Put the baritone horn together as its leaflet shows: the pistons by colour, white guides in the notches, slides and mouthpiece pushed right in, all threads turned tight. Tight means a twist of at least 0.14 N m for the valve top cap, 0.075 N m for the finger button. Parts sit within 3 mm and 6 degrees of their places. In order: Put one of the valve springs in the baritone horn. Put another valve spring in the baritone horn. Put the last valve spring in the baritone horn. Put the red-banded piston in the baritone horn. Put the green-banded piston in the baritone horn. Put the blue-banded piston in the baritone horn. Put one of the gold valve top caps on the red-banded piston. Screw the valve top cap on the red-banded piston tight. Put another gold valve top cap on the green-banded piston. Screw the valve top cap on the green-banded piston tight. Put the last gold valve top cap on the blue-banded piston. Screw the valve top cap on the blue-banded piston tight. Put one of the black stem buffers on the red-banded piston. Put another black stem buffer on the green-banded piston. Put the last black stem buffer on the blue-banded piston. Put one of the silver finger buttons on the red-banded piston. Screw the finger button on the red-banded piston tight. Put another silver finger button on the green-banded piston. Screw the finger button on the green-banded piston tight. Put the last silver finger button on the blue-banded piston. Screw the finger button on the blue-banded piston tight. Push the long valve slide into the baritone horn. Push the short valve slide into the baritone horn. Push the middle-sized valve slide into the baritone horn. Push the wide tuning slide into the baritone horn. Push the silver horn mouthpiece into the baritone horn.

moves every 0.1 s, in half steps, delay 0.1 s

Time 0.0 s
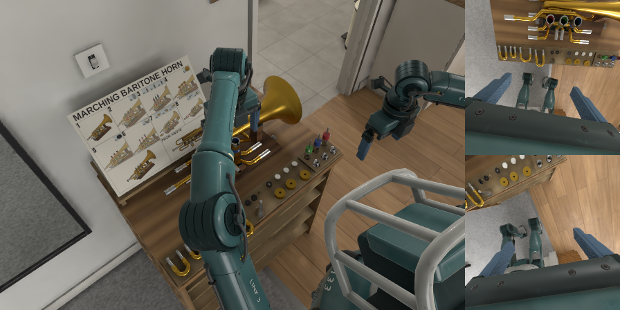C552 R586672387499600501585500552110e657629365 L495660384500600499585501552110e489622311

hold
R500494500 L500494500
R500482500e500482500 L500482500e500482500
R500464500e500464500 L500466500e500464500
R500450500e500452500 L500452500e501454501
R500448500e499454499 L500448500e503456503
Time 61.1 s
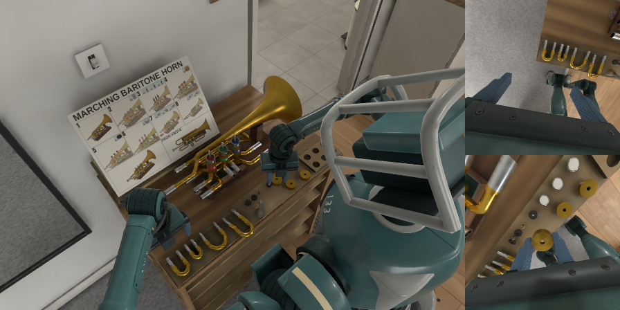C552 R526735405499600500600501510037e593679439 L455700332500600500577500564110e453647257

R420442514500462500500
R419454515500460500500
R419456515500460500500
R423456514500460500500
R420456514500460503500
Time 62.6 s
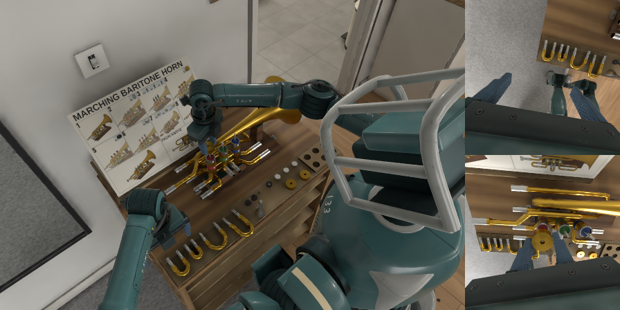C552 R474706415500600498555502584037e549658416 L454700332500600500577500564110e453647257

hold
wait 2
R500512500
R501522499
R503530500
R501530501501500501500
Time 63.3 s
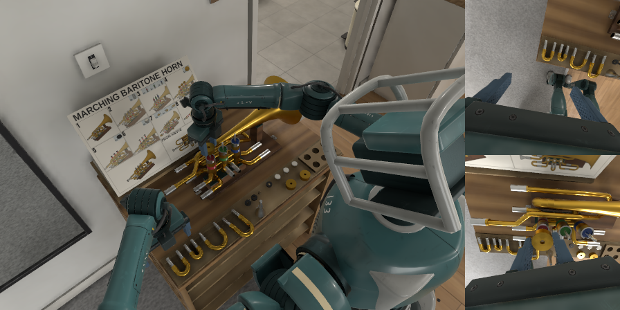C552 R474708415500600499554501584037e549659416 L455700332500600500577500564110e453647257

R500536500
R500538500
R500532500
R500522500
R500510500
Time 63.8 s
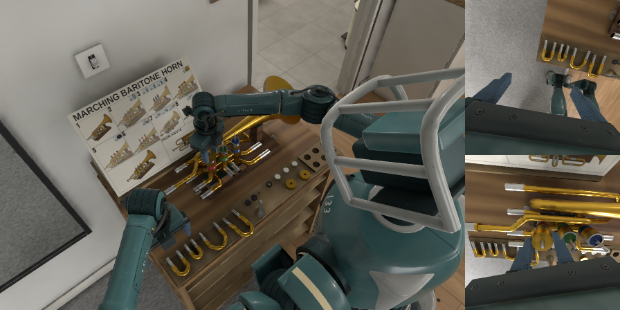C552 R475717415499600499554501584037e550664416 L455700332500600500577500564110e453647257

hold
hold
R499502499500550500500
R499502499500600500500
R499502499500622500500
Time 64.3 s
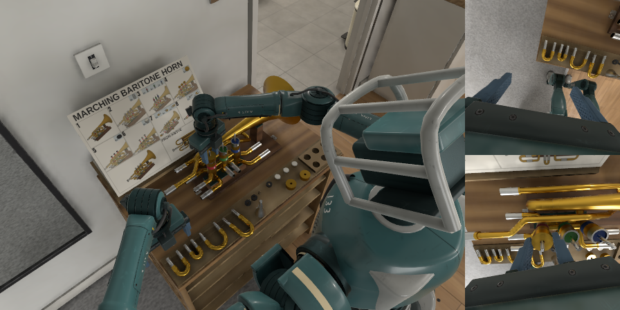C552 R475718415499600499564501577037e550664416 L455700332500600500577500564110e453647257

R499502499499624501500
R499502499499624501500
R499502499500624500500
R499502499500626500500
R497502500499624501500
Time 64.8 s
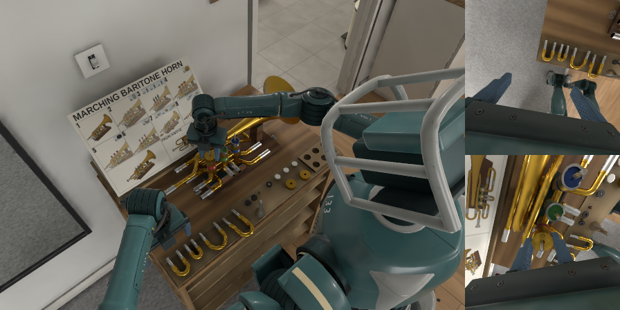C552 R475718415499600499597501477037e550665416 L455700332500600500577500564110e453647257

R497500500499626501500
R497500500500626500500
R497500500500626500500
R497500500499624501500
R499500501499626501500
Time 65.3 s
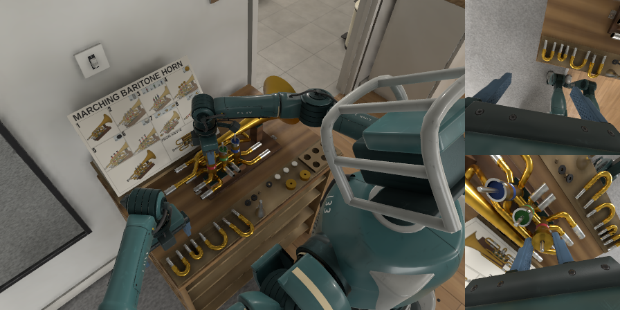C552 R474718415500600499522499402037e549666415 L455700332500600500577500564110e453647257

R499500501500626500500e500512497
R499500501500626500500
R500500500500628500500
R500500500501624501500
R500500500501624501500
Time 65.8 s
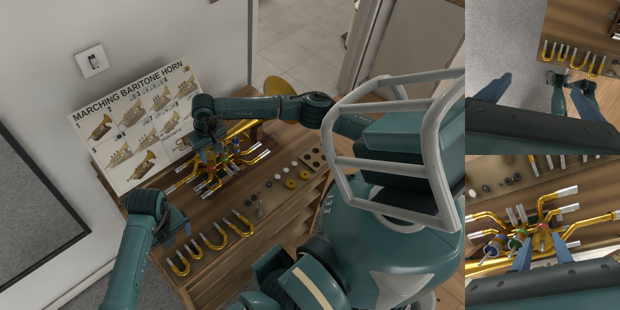C552 R475718415499600499415499448037e550668415 L455700332500600500577500564110e453647257

R500500500500624500500
R499500499499624501500
R499500499499626501500
R499500499500624500500
R499500499500624500500
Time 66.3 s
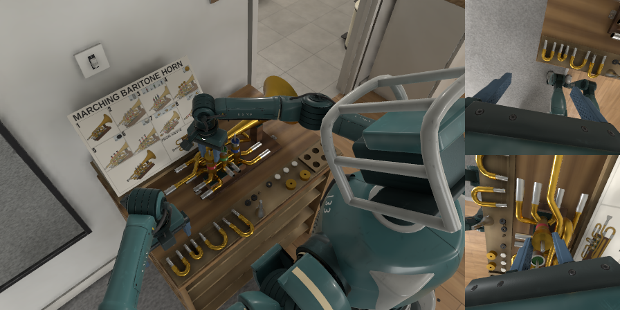C552 R475718415499600499410500544037e550669415 L455700332500600500577500564110e453647257

R499500499499618501500
R499500499499578501500
hold
hold
R499500499500500500500
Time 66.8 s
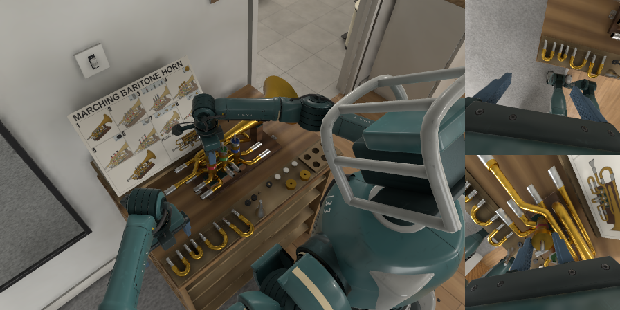C552 R475718415499600499468501595037e550670415 L455700332500600500577500564110e453647257

hold
hold
R499500499500498500510
R499500499500498500504
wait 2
R501500501500492500500
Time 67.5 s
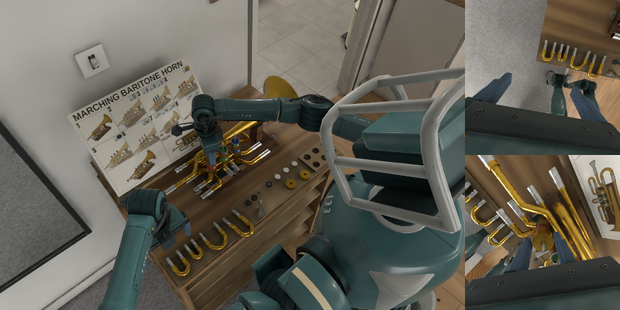C552 R474718415499600499467501595041e549670415 L455700332500600500577500564110e453647257

R500500500500452500500
R499500501500410500500
R499500501500386500500
R500502500500382500500
R500500500500380500500
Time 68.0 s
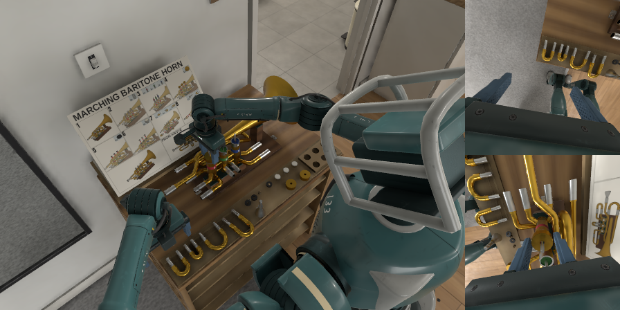C552 R474718415499600499431500573041e549669415 L455700332500600500577500564110e453647257

R500500500500380500500
R500500500500380500500
R500500500500380500500
R500500500500380500500
R500500500500380500500
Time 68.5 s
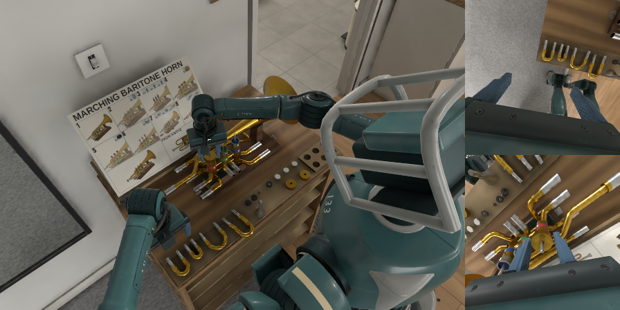C552 R474718415499600499406499465041e550667415 L455700332500600500577500564110e453647257

R500500500500380500500
R500500500500380500500e503506500
R500500500499380501500
R500500500500382500500
R501500501500382500500
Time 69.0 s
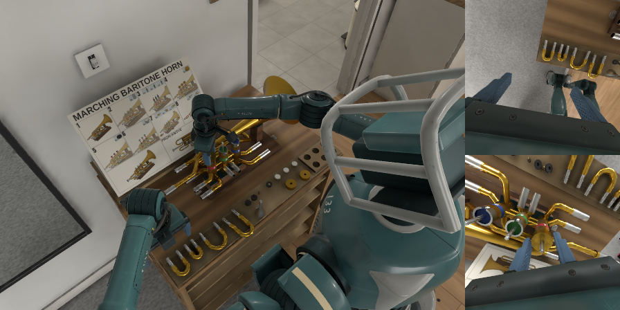C552 R474718415499600499487499401041e550667416 L455700332500600500577500564110e453647257

R500500500500382500500
R500500500500380500500
R500500500500380500500
R500500500500380500500
R500500500500380500500
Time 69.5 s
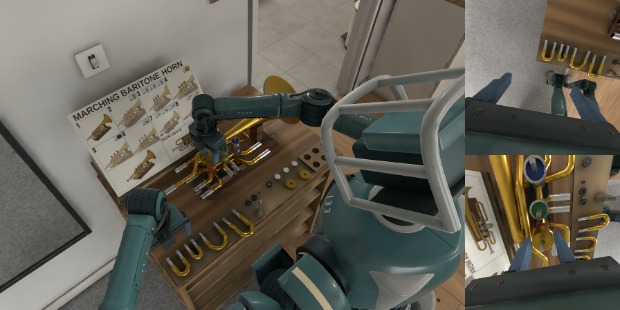C552 R474718415499600499574500433041e550666416 L455700332500600500577500564110e453647257

R500500500500380500500
R500500500500388500492
R500500500500430500500
R500500500500472500500
hold
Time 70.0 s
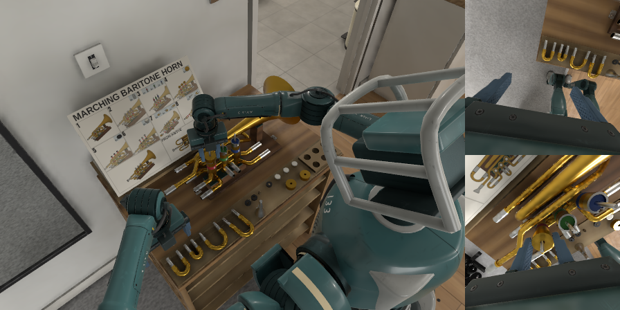C552 R475718415499600499595501530037e550665416 L455700332500600500577500564110e453647257

R500500500500508500500
R500500500500548500493
R500500500500590500504
R500500500500616500500
R500500500500620500500
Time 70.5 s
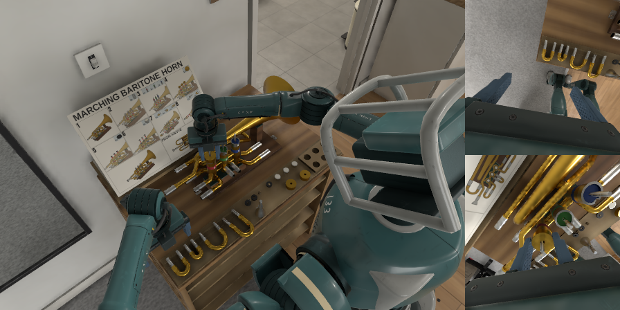C552 R475718415499600499599501511037e550665416 L455700332500600500577500564110e453647257

R500500500500620500500
R500500500500620500500
R500500500500620500500
R500500500500620500500
R500500500500622500500e501510499
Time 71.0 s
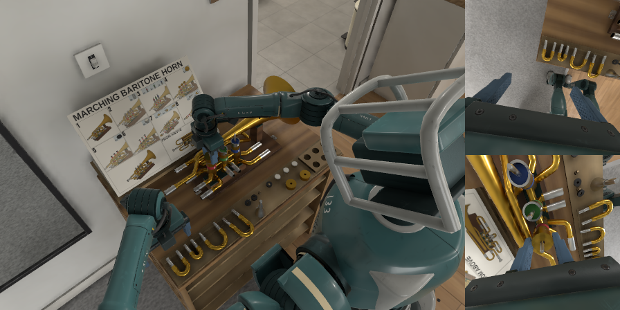C552 R474718415499600499549500413037e550665416 L455700332500600500577500564110e453647257

R500500500500620500500
R500500500500620500500
R499498499500622500500
R499498499500620500500
R499498499500618500500
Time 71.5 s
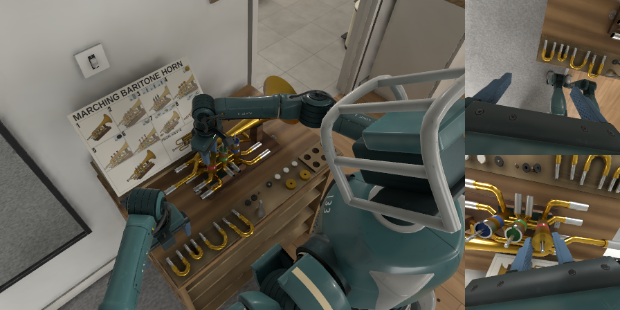C552 R475718415499600499455499411037e550667416 L455700332500600500577500564110e453647257

R499498499500620500500
R499498499500620500500
R499498499500620500500
R499498499500618500500
R499498499500618500500e499512496
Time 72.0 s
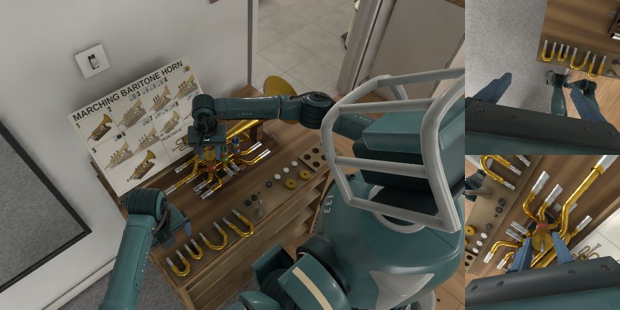C552 R475719415499600499400499498037e550668415 L455700332500600500577500564110e453647257

R499498499500620500500
R499498499500622500500
R499498499500612500500
R499498499500574500500
hold
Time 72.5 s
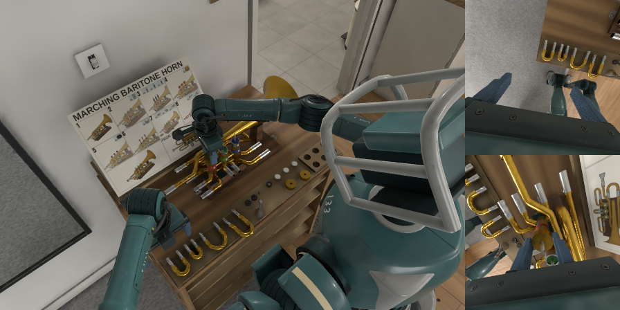C552 R475719415499600499458501591037e550670415 L455700332500600500577500564110e453647257

hold
hold
R499498499499500501510
R499498499499500501504
hold
